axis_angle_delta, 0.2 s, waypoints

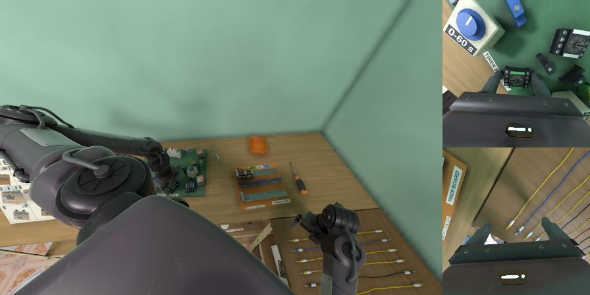R 431 -102 60, 0 0 -100, 0 -100 0, 110. L 195 477 25, 0 0 -100, 97 25 0, 65. Base. Head 43 48. Camera 110 57 714, 49 45 -75, 68 -73 0

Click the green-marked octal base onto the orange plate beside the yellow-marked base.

right position: 0.0 0.0 0.0; rotation: 0.78 -0.62 -0.02 0.1
left position: 0.0 0.0 0.0; gripper: 2.8
base: 0.0 0.0 0.0
head: -0.2 0.0
